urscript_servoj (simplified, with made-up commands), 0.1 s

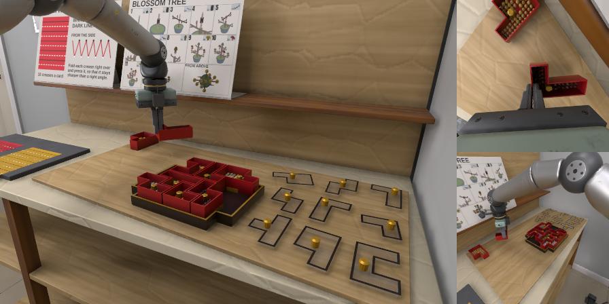R joints 6 54 11 61 -10 66 -42, 713 2 105, 1 0 -100, 74 -67 0, 2. Torso joints 458. Base. Camera -8 -549 346, 86 38 -33, 41 -91 1
servoj([0.0975, 0.9442, 0.2001, 1.0622, -0.1751, 1.1436, -0.7390])
rq_move(250)
set_torso([0.458])
set_base([0.000, 0.000, 0.0000])

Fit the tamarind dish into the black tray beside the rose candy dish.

servoj([0.0925, 0.8891, 0.1179, 1.1267, -0.0988, 1.1282, -0.4144])
rq_move(255)
